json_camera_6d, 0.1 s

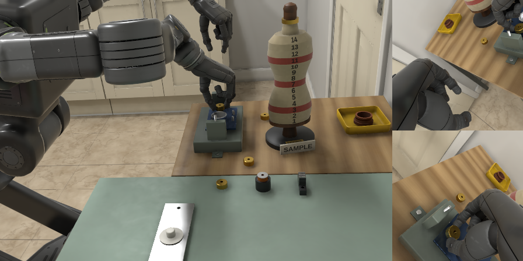R 59 -65 1059, 9 87 48, 97 -18 14, 7, tips 15 31 124, 15 63 126, 7 43 71, -10 40 63, -21 39 57. L 59 -236 1206, 10 87 48, -80 -22 56, 18, tips 15 -24 125, 16 -70 126, 6 -44 74, -10 -41 66, -22 -39 60. Base. Camera 518, -10 -87 -48
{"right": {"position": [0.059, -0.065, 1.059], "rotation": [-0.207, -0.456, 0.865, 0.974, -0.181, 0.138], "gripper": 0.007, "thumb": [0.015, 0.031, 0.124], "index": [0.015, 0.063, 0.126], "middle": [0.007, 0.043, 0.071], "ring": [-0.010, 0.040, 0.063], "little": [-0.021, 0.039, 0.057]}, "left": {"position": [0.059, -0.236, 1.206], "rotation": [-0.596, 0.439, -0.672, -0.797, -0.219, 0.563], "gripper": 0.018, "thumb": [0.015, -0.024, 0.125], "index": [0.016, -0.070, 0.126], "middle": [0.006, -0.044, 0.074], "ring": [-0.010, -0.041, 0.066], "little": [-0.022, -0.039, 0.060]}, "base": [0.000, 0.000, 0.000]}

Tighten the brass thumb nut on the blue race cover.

{"right": {"position": [0.059, -0.065, 1.059], "rotation": [0.341, -0.480, 0.809, 0.935, 0.084, -0.344], "gripper": 0.000, "thumb": [0.016, 0.044, 0.120], "index": [0.017, 0.048, 0.121], "middle": [0.007, 0.043, 0.069], "ring": [-0.010, 0.040, 0.061], "little": [-0.020, 0.040, 0.056]}, "left": {"position": [0.059, -0.236, 1.206], "rotation": [-0.596, 0.439, -0.672, -0.797, -0.219, 0.563], "gripper": 0.018, "thumb": [0.015, -0.024, 0.125], "index": [0.015, -0.070, 0.126], "middle": [0.006, -0.044, 0.074], "ring": [-0.010, -0.041, 0.066], "little": [-0.021, -0.039, 0.060]}, "base": [0.000, 0.000, 0.000]}
